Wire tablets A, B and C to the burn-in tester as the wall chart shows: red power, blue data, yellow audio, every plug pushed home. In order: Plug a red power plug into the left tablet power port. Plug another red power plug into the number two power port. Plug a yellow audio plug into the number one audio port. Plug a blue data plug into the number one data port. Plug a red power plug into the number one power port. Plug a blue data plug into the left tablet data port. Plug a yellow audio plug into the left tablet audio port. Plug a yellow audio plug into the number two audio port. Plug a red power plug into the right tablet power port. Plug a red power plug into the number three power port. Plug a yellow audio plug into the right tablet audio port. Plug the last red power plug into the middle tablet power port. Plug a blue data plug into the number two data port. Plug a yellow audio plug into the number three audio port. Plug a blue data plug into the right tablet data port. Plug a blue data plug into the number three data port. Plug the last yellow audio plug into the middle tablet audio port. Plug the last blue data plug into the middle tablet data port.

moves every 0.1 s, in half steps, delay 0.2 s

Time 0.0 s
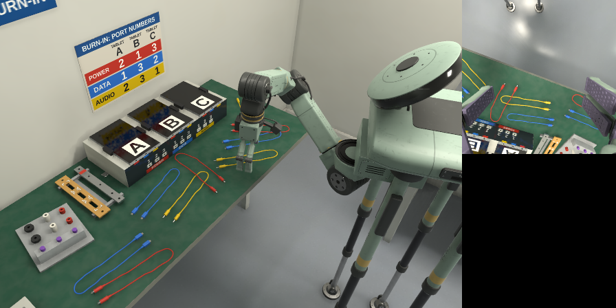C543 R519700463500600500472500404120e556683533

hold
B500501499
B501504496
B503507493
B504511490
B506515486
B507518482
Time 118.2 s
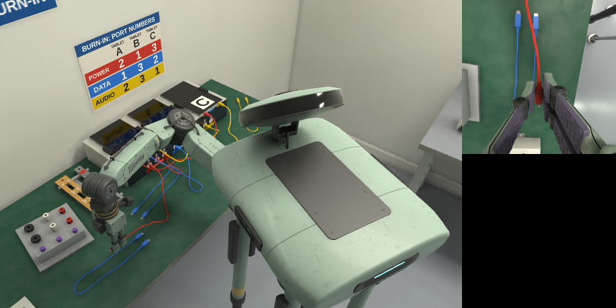C543 R420749424499600499575500434010e464700503

R534500610502540498500
R534502610500540498500
R536502611500540498500e592502564
R536502609502540500500e595498554
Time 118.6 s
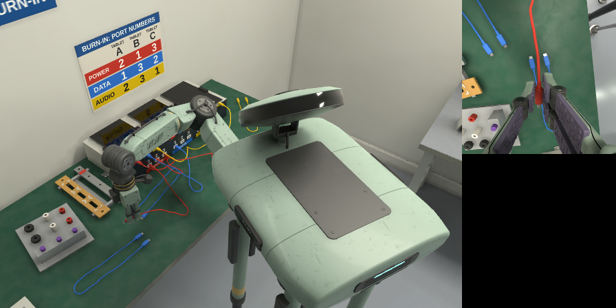C543 R428748448500600499552500415010e482700520

R534500610502540500500e594502548
R531500604500538498500e590506540
R533502608500538498500
R533502606502536498500
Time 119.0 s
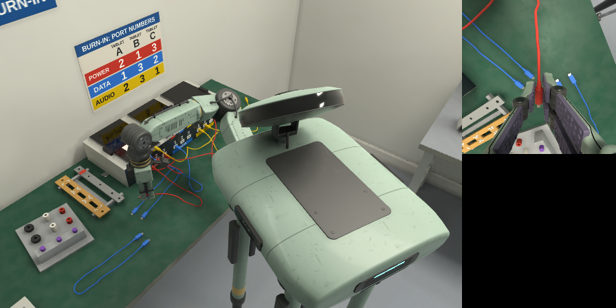C543 R435748472500600499524499403010e503701531

R533500604502536500500
R531500602502538500500e579504513
R531500602502538500500e577502507
R533500600500536500500e569506504
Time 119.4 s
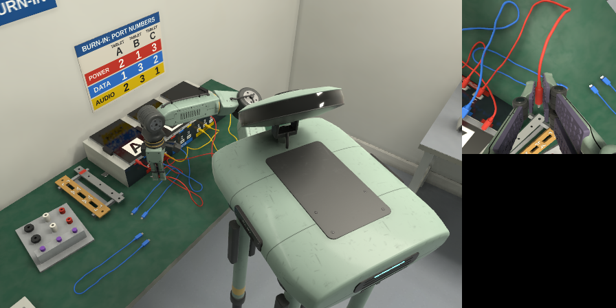C543 R443748495500600500496500400010e522703536

R533500600500536500500e564508502
R531500600502536498500e556502499
R531500598502536498500
R531500598502536500500
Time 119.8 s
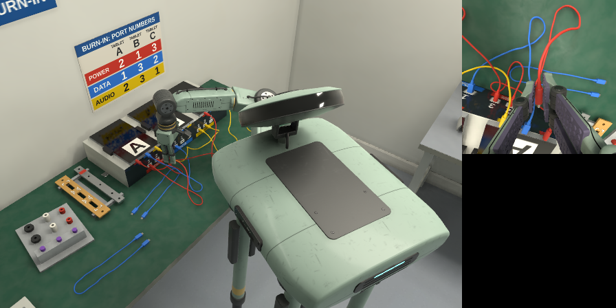C543 R450748517500600499468499405010e536705537

R528502594502534500500
R524504592502532500500e528500496
R509516584500522500500
R492528571502510500500
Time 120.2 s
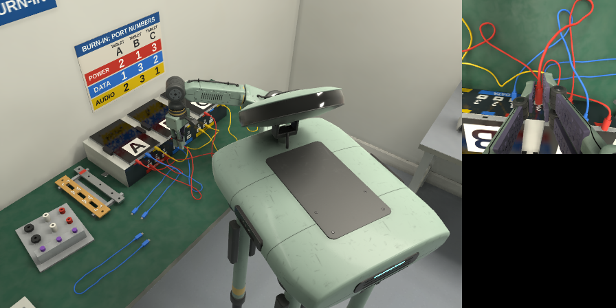C543 R456748538500600499444500417010e544706536

R478532550
R472524528502500500500
R479512512
hold
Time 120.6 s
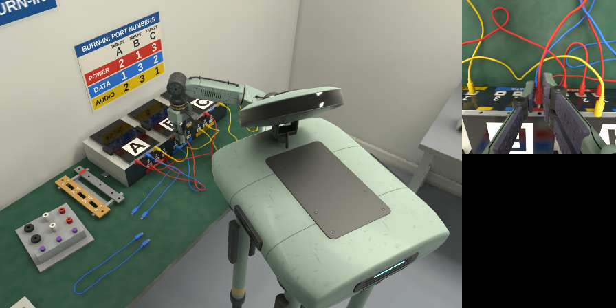C543 R453754550500600500440500420010e540710538

hold
hold
R498500500
R496500500
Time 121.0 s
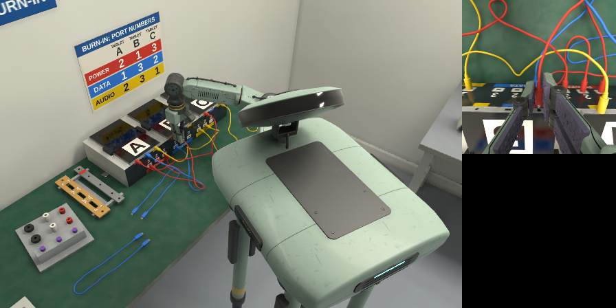C543 R452755550500600500440500420010e540710538

R494500503
R492500505
R493500507
R493500507
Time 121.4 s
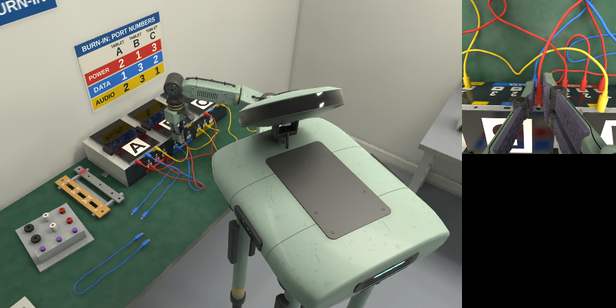C543 R451755551500600500441500420010e538710538

R492500505
R491500507
R489500509
R487500509e492494499
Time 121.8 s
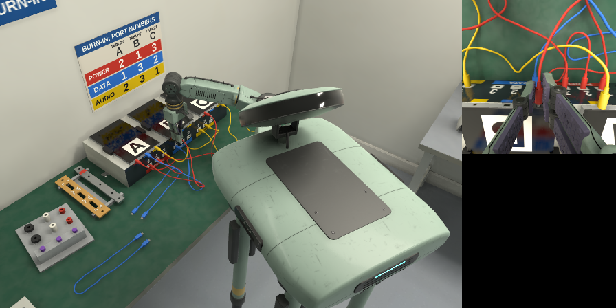C543 R450755552501600499441500420010e537711539

R485500511
R483500512
R487500511
R489500509
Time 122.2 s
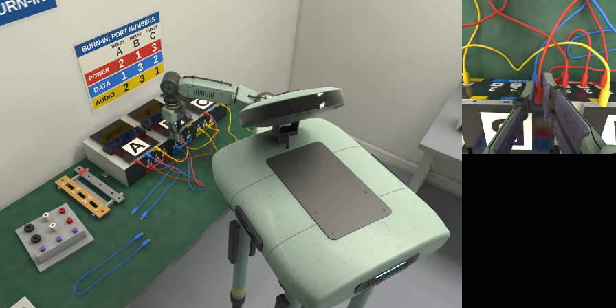C543 R449755553502600499441500420010e535710538

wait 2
R494500505
R500500500502500504516
R502500498
hold
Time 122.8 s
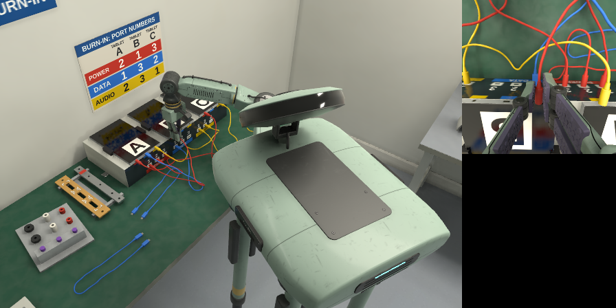C543 R449755553501600499441500419010e536710539

hold
hold
hold
R500496500
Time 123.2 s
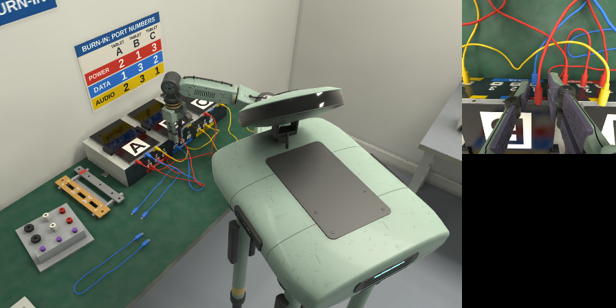C543 R449755552500600500441500419027e536710539

R504474498
R509452491500500502500
R526446480e527470488
R543452468502500502500
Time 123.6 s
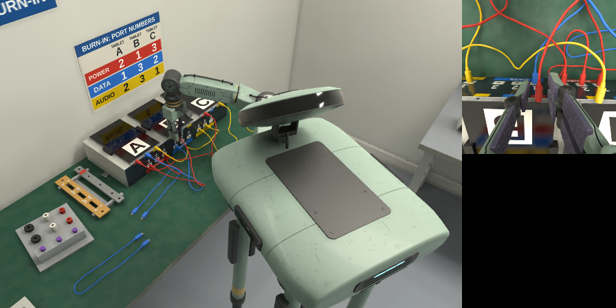C543 R450749552499600500441500419027e537708538

R555470459
R558486455
R557496457e559498485
R551500461500500500500e553496483
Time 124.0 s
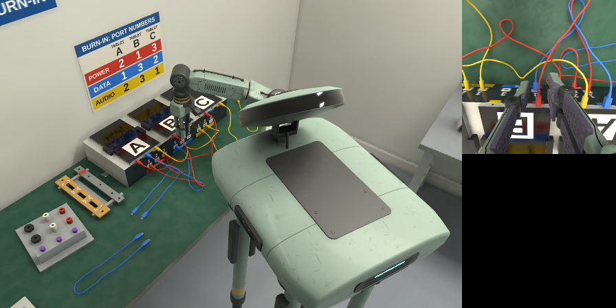C543 R461742543498600501441500419027e549704535

R530500477
R509500493
hold
hold
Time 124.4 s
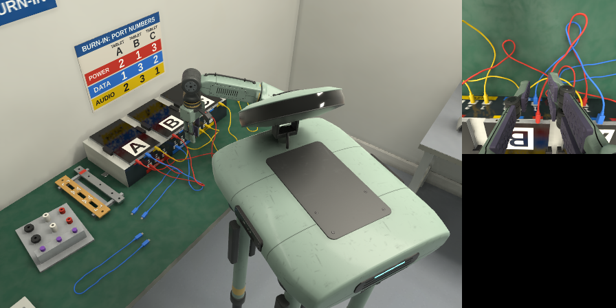C543 R468742538498600502441500419027e556704532

hold
B499503502
B497509507
B495517512
B493523516
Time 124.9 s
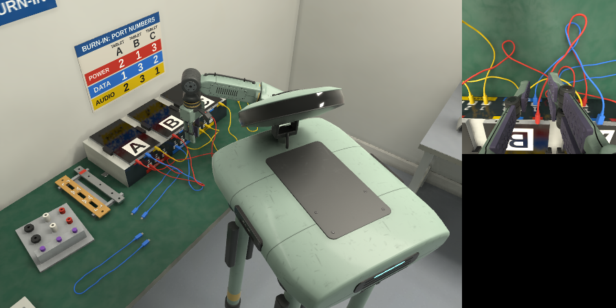C543 R466742537498600501441500419027e554704531

B491528519
B489532522
B487536525
B487538527
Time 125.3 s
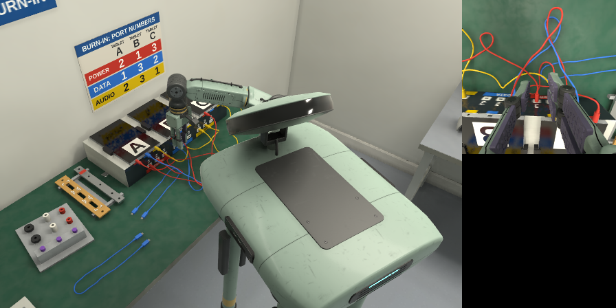C543 R452742524498600501445500416027e538704522

B487539528
B487539528
B487538527
B487537526
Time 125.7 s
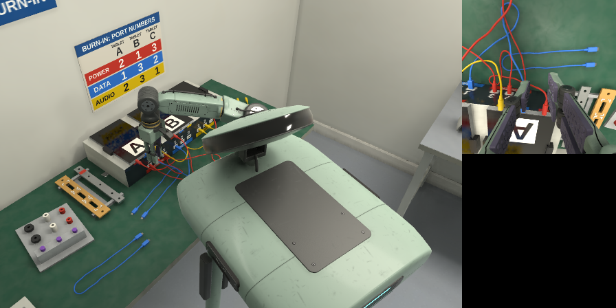C543 R430742502498600501453500412027e515704507

B489533523
B490529521
B492524517
B494518513
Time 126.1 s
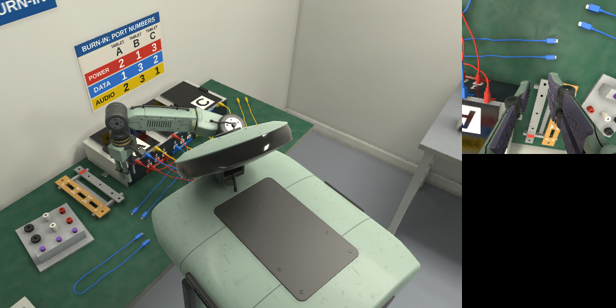C543 R411742480498600501459500409027e497704492

B496512508
B499505504
hold
hold
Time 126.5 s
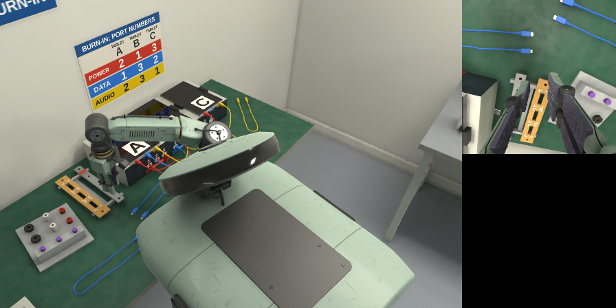C543 R403742469498600501463500407027e490704486

hold
hold
hold
R522500474500532500500
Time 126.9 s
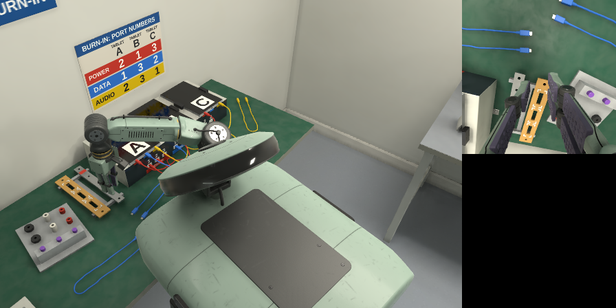C543 R403742469498600501463500407027e490704486

R544500446500564500500e540464480
R552498433500578500500e544464478
R556498429498586498500e539480485
R558502427496590498500e534496493
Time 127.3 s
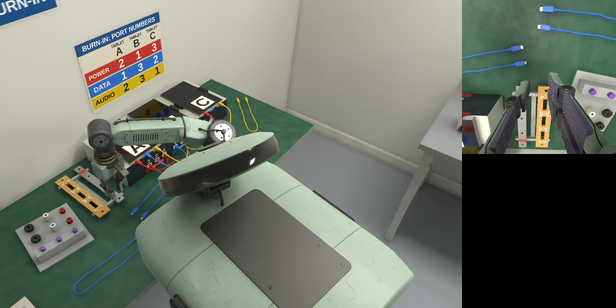C543 R411742460498600502430500428027e497698483

R560506425498590498500e533494491
R558522427498592498500e530500493
R552540433498592500500e522516502
R538562453496588500500e517524507
